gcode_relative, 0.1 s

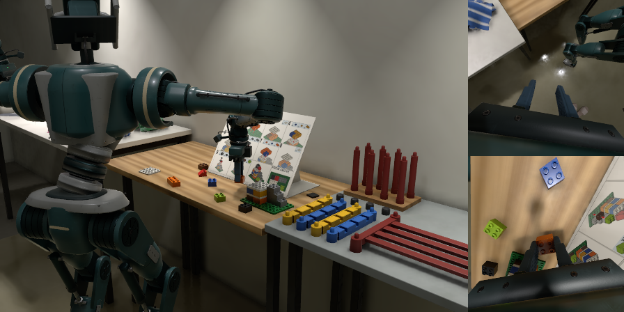R 326 -382 55, 0 0 -100, 100 4 0, 30. L 285 501 322, 9 -33 -94, -97 -24 -1, 40. Base. Camera -1185 -809 584, 92 27 -28, 28 -96 -1

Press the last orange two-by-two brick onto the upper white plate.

T1 G91 G1 X-5.8 Y-5.3 Z12.9 A0.0 B0.0 C-3.7 S0.0
